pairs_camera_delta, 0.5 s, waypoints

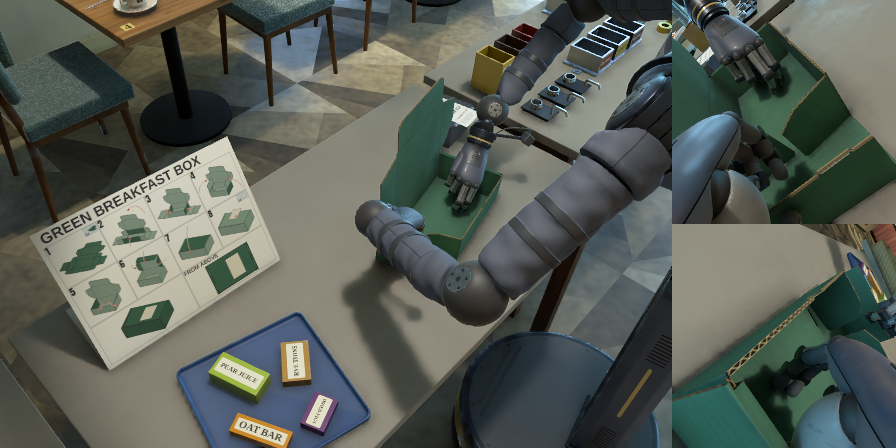R 301 -62 1518, -24 64 73, -27 68 -68, 45, tips 15 17 124, 23 76 125, 6 77 125, -9 40 66, -21 39 60. L 157 52 1356, 6 63 77, -58 65 -48, 19, tips 16 -17 107, 19 -58 108, 6 -43 75, -10 -40 66, -21 -39 59. Base. Camera 1071, 0 -69 -72

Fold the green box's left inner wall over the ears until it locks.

R: position x=+1 y=+12 z=+16 rotation rx=+1.1 ry=+0.7 rz=+0.0 grip=+18 thumb thumb_x=+4 thumb_y=-7 thumb_z=+1 index index_x=+3 index_y=+22 index_z=+0 middle middle_x=+0 middle_y=+1 middle_z=+0 ring ring_x=+0 ring_y=+0 ring_z=-1 little little_x=+0 little_y=+0 little_z=+0 | L: position x=-9 y=+11 z=+2 rotation rx=+0.0 ry=+0.2 rz=-0.1 grip=-16 thumb thumb_x=+1 thumb_y=-13 thumb_z=-3 index index_x=+2 index_y=+12 index_z=-6 middle middle_x=+0 middle_y=+0 middle_z=-3 ring ring_x=+0 ring_y=+0 ring_z=-2 little little_x=+0 little_y=+0 little_z=-2
